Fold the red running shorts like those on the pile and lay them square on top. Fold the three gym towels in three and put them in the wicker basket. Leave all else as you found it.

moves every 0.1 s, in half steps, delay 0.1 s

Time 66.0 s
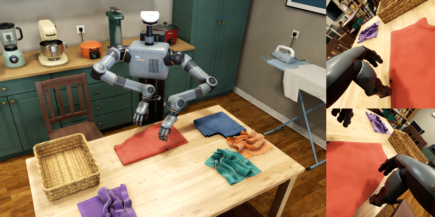C531 R477755637499600500454500411071t517503623i528590625m506590624r484590621e403677663 L514755599500600500554500584071t516497624i528410625m506410624r484410621e591705683

R510500501500508500500e519494494 L494500499500508500500
R514502501500514500500e523510494 L490502497500512500500
R518502502500518500500 L488504495500516500500
R524504504500524500500 L486506495500520500500
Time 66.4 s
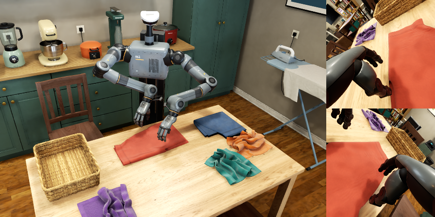C531 R479755638500600500447500415071t517503623i528590625m506590624r484590621e408672660 L513755599500600500559500581071t516497624i528410625m506410624r484410621e591704682

R524508504500528500500 L486510497500522500500
R522508504500528500500 L486514497500524500500
R518512504500528500500 L488518497500524500500
R514516503500528500500 L490520497500524500500
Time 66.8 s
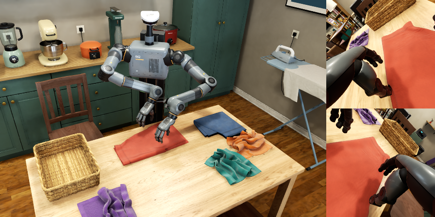C531 R484757639500600500431500427071t517503623i528590625m506590624r484590621e416678659 L510758598500600500572500569071t516497624i528410625m506410624r484410621e590703679

R512518501500528498500 L494522497500524500500
R508520503500528498500e524522502 L494524499500524500500
R506524503500526500500 L496530500500522500500
R502530500500522500500 L500532500500518500500
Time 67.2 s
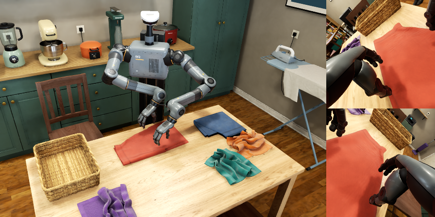C531 R486761639500600500418500443071t517503623i528590625m506590624r484590621e422684660 L509763598500600500583500555071t516497624i528410625m506410624r484410621e588703677

R500534500500516500500 L500534500500514500500
R500532500498510500500 L498532500500510500500
R500526500 L500526500
R500516500500502500500 L502512500500502500500
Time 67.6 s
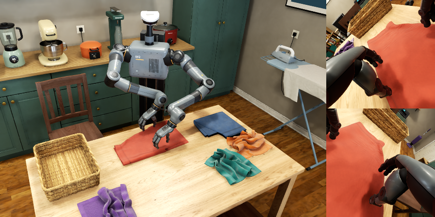C531 R487768639500600500412500453071t517503623i528590625m506590624r484590621e425689661 L508770597500600500588500547071t516497624i528410625m506410624r484410621e586704675

L500504502
hold
hold
R498502500 L500502500
R500508500 L500508500
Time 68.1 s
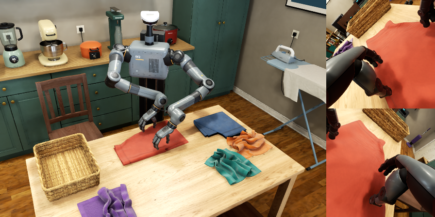C531 R487769639500600500412500453071t517503623i528590625m506590624r484590621e426690661 L509771598500600500588500547071t516497624i528410625m506410624r484410621e585705675

R500514500 L500514502
R500518500 L500518502
R500522500 L500522500
R500526500 L498524502
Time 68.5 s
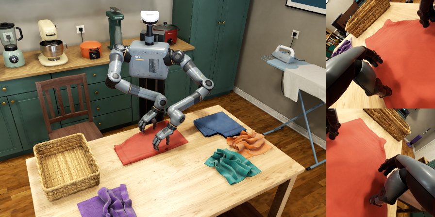C531 R487773639500600500412500453071t517503623i528590625m506590624r484590621e426691662 L509775598500600500588500547071t516497624i528410625m506410624r484410621e585706675

R500524502e504506502 L498524502
R500520502e506502501 L500520502
R500514500 L500514500
R500510500 L502512500
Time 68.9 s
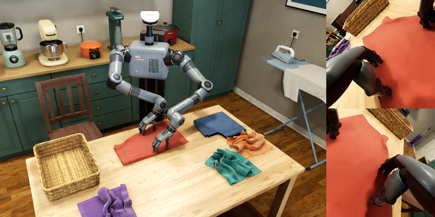C531 R487777639500600500412500453071t517503623i528590625m506590624r484590621e428693662 L508779598499600500588501547071t516497624i528410625m506410624r483409621e583708675

R500506500 L502510500r500501500
hold
Lt501500500r500502500
hold
Lt501499500
R500504498 Lr500502500
R500506498 Li500500499r500503500
Ri500499499 Lm500499501
R498506500m500500501
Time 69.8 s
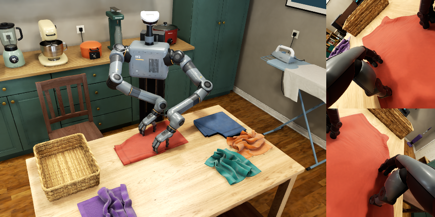C531 R487778639500600500412500453071t517503623i528590625m506590624r484590621e428694662 L508779598499600499588501547071t517497623i528410625m506410624r483409621e583708676

hold
R500506500
Lt501499501i500500501
Rt500504500i499494500m500497500r500497500 Lt501496501i499505501m500502500r500505500
Rt500506500i499492501m500495500r500495500 Lt500494500i499507500m500505499r501506500
Rt500506500 Lt500496500i500505500m500505500
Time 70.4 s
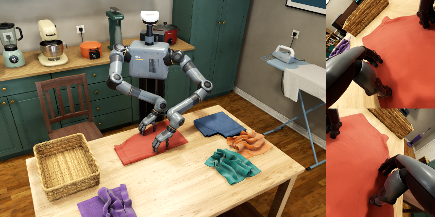C531 R487778639500600500412500453070t517503623i527589624m506590625r484590621e428694662 L508779598499600499588501547070t517497624i527411625m506410625r484410621e583708676

Rt500506500i499494500m500495500r500495500 Lt500497500i500505500m500505500r501506501
Rt500506500m500495500r500495500 Lt500496500i499505500m500505500r501506501
Rt500506500i500495500m500495500r500495500 Lm500505500
Rt500507500i500495500m500495500r500495500 Li500505500m500505500r500505500
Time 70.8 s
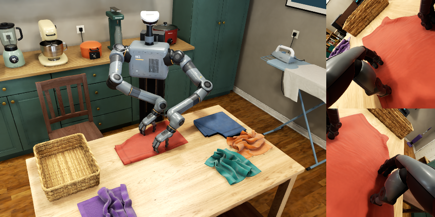C531 R487778639500600500412500453061t516506623i527582624m506586624r484583621e428694662 L508779598499600499589501547061t516494624i527417625m506416625r484416621e583708676

Ri500495500m500495500r500495500 Lt500496500i500505500m500505500r500505500
Rt501506500i500495500m500495500r500495500 Lt500495500i500505500m500505500r500505500
Rt501506500i500495500m500495500r500495500 Li500505500m500505500r500505500
Ri500495500m500495500r500495500 Lt501495500i500505500m500505500r500505500
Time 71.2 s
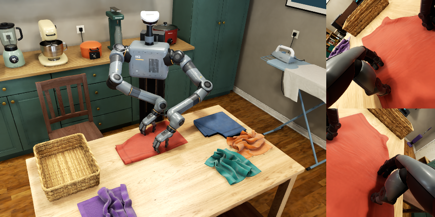C531 R487778639500600500412500453053t516510623i526578625m506581624r485577621e428694662 L508779598499600499588501547053t516491624i526421625m506421625r485422621e583708676

Rt500506500i500495500m500495500r500495500 Lt501495500i500505500m500505500r500505500
Rt500506500i500495500m500495500r500495500 Lt501495500i500505500m500505500r500505500
Ri500495500m500495500r500495500 Lt500495500i500505500m500505500r500505500
Rt500506500i500495500m500495500r500495500 Lt500494500i499505500m500505500r500505500
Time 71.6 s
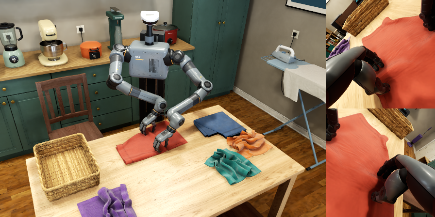C531 R487778639500600500412500453046t516513623i526574625m506577624r485571621e428694662 L508779598499600499588501547045t517488624i526426625m506426625r485427621e583708675

Ri500495500m500495500r500495500 Lt500494500i499506500m500505500r500505500
Rt501506500i500495500m500495500r500495500 Lt500494500i499506500m500506500r500506500
Rt501506500i499495500m500495500r500495500 Lt500494500i499506500m500506500r501506500
Ri499494500m500495500r500495500 Lt500494500i499506500m500506500r501506500
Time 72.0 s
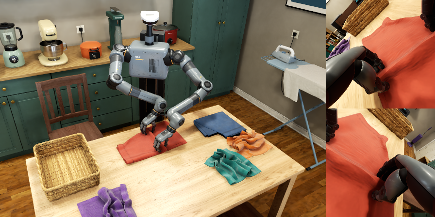C531 R487778639500600500412500453038t516516623i526569625m506571624r486565621e428694662 L508779598499600499588501547036t516483624i525431625m506431625r486433621e583708675

Rt500506500i499494500m500495500r500495500 Lt500494500i499507500m500506500r501506500
Rt500506500i499494500m500495500r501494500 Lt500493500i499507500m500506500r501506500
Rt500507500i499493499m500495500r501494500 Lt500493499i499508499m500506499r501506499
Rt500507500i499492499m500495500r501494500 Lt501492499i499509499m500506499r501507499
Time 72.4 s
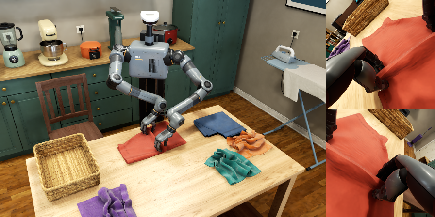C531 R487778639500600500412500453029t516519624i525564625m506566625r486559621e428694662 L508779598499600499588501547025t516479624i525437626m506438625r486440622e583708675

Rt501507500i499493499m500495500r501494499 Lt501492500i499509499m500506500r501506499
Rt501508500i499494500m500495500r501493499 Li499508499m500505500r500505500
Rt500509500i499494500m500495500r501494499 Lt500498500i499508499m500506500r500505500
Rt500504500i499494500m500495500 Li499507499m500507499r500505500
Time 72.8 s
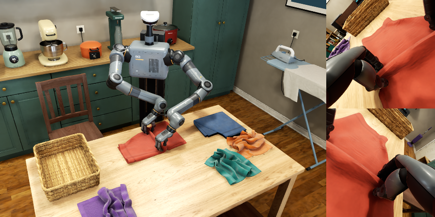C531 R487778639500600500412500453019t517523624i524557625m506560625r487552621e428694662 L508779598499600499588501547015t516475625i524445625m506443625r487447621e583708675

Rt500503499i499492499m500495500r500497500 Li499507498m500507499
Ri499492498m500495500 Lm500507499
Rm500494500 Lt502481496i499508497m500504498
Rm500494500 Lt503468490i499513494m500506496
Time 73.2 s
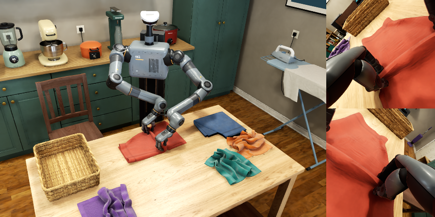C531 R487778639500600500412500453012t516524624i524551625m506555625r487548621e428694662 L508779598499600499588501547010t516477624i524452624m506449625r487451621e583708675

Rm500494499 Lt505458484i499518491m500509494r500501500
Rt501517497i499492497m500497498 Lt505461484
Rt503529491i499485493m500494496
Rt505539485i498480490m500491494 Lt505462484m500509496
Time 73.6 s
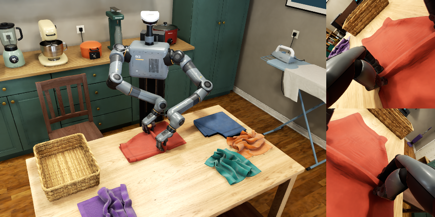C531 R487778639500600500412500453007t516525624i524548624m506550625r487548621e428694662 L508779598500600500588500547003t516472624i523454623m506451624r487451622e583708676

Rm500491495
Lt505462484m500510495
Rt505536485m500490495
hold
Rt505536485m500489495
hold
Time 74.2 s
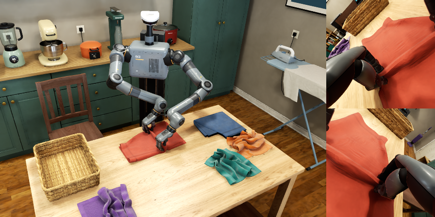C531 R487778639500600500412500453003t516530624i524548624m506549625r487548621e428694662 L508779598500600500588501547002t516471624i523453624m506451624r487451622e583708675

hold
R498508500
hold
hold
hold
hold
hold
Lt505462484
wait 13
R498502500 L502502498
R498496500t505537485 L502496498
R498486500m500489494 L500486498t505462484
R498474500 L500474498m500511495
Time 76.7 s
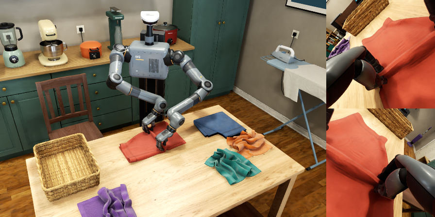C531 R487778639500600500412500453002t516530624i524548624m506549625r487548622e428693662 L508779598500600500588500547002t516470624i523453624m506451624r487451622e583708676

R500466502m500488494 L500464500
R500460502 L500458500
R500456502 L502456500t505463484
R500456500t505537484 L500456500
